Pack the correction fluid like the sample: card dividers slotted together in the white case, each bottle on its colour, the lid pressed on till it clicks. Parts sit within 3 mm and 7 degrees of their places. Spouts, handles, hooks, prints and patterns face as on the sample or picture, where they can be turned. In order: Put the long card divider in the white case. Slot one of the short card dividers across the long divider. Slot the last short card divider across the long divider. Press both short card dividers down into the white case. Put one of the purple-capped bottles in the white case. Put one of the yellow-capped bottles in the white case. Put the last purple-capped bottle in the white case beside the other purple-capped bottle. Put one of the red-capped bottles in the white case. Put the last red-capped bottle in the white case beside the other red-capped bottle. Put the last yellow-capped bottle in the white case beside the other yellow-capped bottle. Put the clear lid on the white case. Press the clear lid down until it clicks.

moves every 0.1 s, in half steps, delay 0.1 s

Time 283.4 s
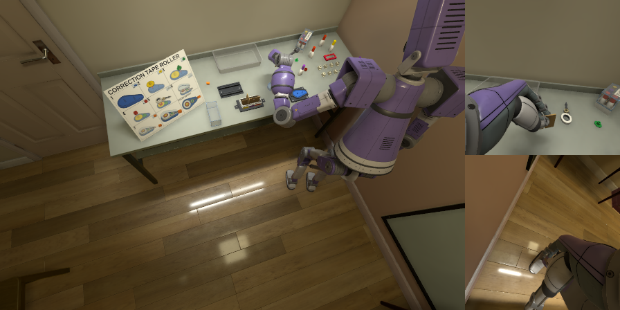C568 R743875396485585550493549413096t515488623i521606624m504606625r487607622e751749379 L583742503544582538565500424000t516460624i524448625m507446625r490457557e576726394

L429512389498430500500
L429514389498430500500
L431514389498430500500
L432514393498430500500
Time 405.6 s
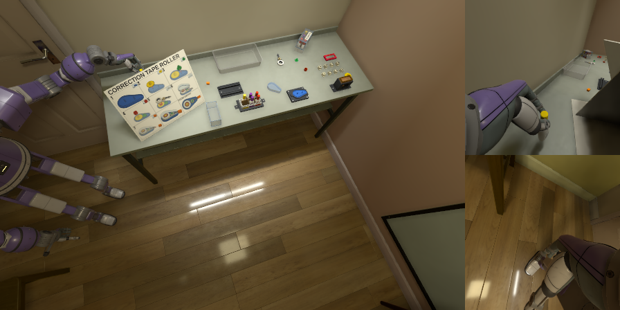C568 R267875264552585505416549523096t515488623i521606624m504606625r487607622e249749259 L383743477552583480464500407003t515465624i516437626m506456569r490459561e285725430

B522481530
B525479535
B529476539
B532474542
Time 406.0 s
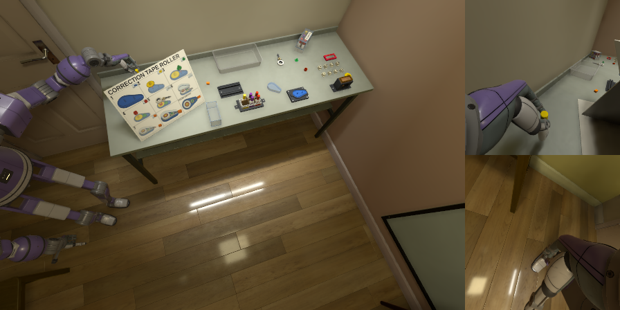C568 R277875256551585509415549517096t515488623i521606624m504606625r487607622e262749248 L378743476554583484471500404003t515465624i516437626m506456569r490459561e282725421

B534472545
B536470549
B538468552
B540467554
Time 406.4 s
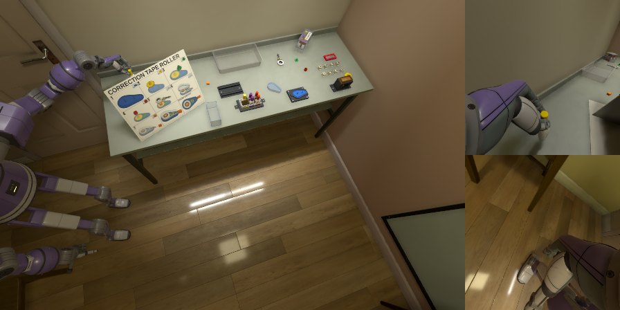C568 R296875244550585515413549506096t515488623i521606624m504606625r487607622e283749234 L368743475555583491484500401003t515465624i516437626m506456569r490459561e281725408

B542465556
L502500500 B543465558
B545464560
B546463561
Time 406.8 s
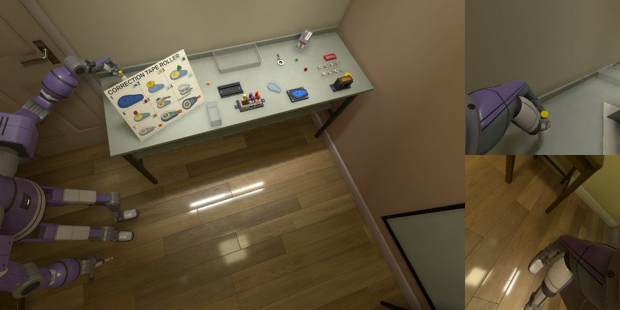C568 R326875231546585524414549490096t515488623i521606624m504606625r487607622e312749220 L355743471556583501502500400003t515465624i516437626m506456569r490459561e281725391

B547462562
B547461563
B548461564
B548462564
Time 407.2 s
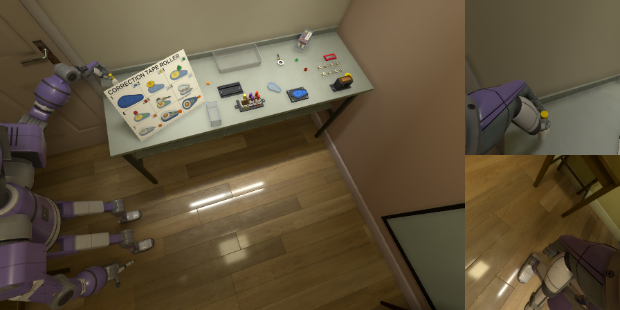C568 R358875224541585532417549475096t515488623i521606624m504606625r487607622e346749210 L343742465555583511520500402003t515465624i516437626m506456569r490459561e284725373

B547463562
B546463561
B545463560
B544464559
